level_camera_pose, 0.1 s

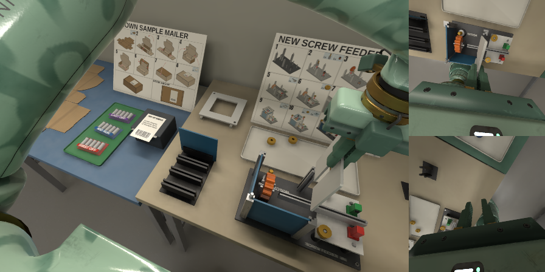R 545 323 31, 0 100 0, 26 0 -96, 22. L 226 284 186, -1 100 0, 91 1 -42, 4. Base. Camera 1382, 0 76 65, 100 0 0
R636581258500600500526500404022 L557571296499600500591501458004 B500500500

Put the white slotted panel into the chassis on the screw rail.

R636580258 L560573296500600500592500461000
